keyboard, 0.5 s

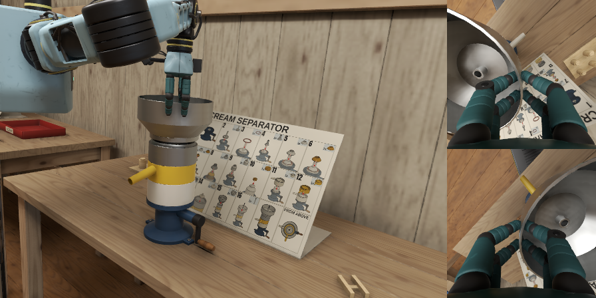R -105 101 813, 0 100 0, -16 0 99, 0, tips 19 -7 130, 19 7 131, -19 7 130, -19 -7 131. L -136 101 1005, 0 100 0, -16 0 99, 0, tips 19 5 130, 19 -8 131, -19 -7 130, -19 6 131. Base. Camera 473, 2 22 97, 100 -9 0

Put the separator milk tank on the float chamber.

R> f10 L> f9 s1
